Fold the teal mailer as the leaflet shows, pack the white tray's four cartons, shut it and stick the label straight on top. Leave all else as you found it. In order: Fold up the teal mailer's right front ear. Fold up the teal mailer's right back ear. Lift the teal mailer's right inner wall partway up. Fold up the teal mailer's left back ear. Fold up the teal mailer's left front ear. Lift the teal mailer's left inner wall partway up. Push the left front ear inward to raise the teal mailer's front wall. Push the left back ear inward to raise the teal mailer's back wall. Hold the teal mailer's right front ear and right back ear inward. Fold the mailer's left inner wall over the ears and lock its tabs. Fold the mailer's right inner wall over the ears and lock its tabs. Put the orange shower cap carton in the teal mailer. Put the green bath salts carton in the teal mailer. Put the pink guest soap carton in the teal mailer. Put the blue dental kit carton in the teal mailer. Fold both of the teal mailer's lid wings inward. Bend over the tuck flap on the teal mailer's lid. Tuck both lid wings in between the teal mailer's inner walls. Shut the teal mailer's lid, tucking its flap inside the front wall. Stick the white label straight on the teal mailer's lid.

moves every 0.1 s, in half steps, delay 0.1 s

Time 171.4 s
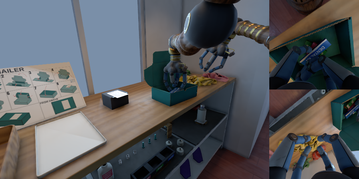C518 R622540469467591526428458556040t500470679i529500679m500529679r471500678e645502350 L556564436500600500442500418000t500466616i525500681m500507645r474500681e543491332

Lt500500505i504500500r497500500
Lt500501502i504500500r497500500
Li503500500r497500500
Li502500499r498500499
Lt500500503m500505495
Li500500499
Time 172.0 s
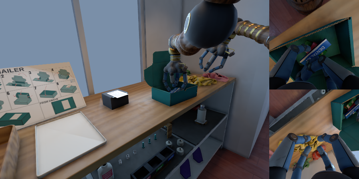C518 R622540469467591526428458556040t500470679i529500679m500529679r471500678e645502350 L556564436500600500442500418000t500467615i530500680m500508644r470500680e543491332

Lt500499504i499500499r501500499
Lt500499505r501500499
R499500497503496499500 L499496497t500512529i494500499m500487521r506500499
R496496499506486499500 L496464495500502500500t500549557i500500499m500466532r500500499
R491492499508476498500 L490430489502506501500t500559560i501500500m500468527r499500500
R488490500510470495500 L473428473506516502500t500547540m500478513
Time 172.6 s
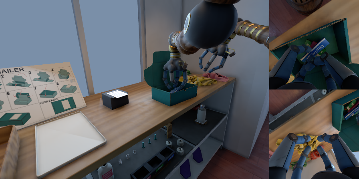C518 R621540469465590526424457549040t500470679i529500679m500529679r471500678e645502350 L556558436500600501441501419000t500490653i527500678m500484671r472500679e543491332

R487488498512468496500 L453440455511528502500t500525513
R487488498512466496500 L447452446513534502500t500511505
R487488498512466496500 L445460445513534502500t500506501
R488488500512466496500 L444464447512534503500t500502500
R489490502512466496500 L446462448512534503500
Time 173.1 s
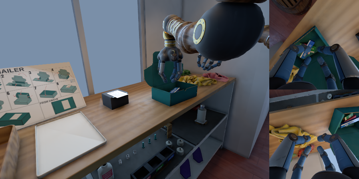C518 R617536470461589524412457517040t500470679i529500679m500529679r471500678e648502352 L543543424501599513421509439039t500529679i529500679m500470679r471500679e542497316

R489490502514468497500 L446462448512534503500
R488490500514468497500 L446464448514534504500
R488488500512466496500 L445464452514534504500
R487488501512466496500 L446466462512534503500
R489490502512466496500 L447470489512534503500
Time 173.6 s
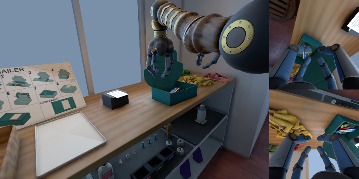C518 R614533471457588522410460482040t500470679i529500679m500529679r471500678e650502356 L528532411505597526406512470039t500529679i529500679m500470679r471500679e547501299

R487490501512466496500 L450474515512534503500
R487490501512466496500 L453478536512534503500
R487490501512466496500 L455480547513534502500
R488490500511468498500 L457478551515534503500
R490488501511468498500 L456480550515532503500
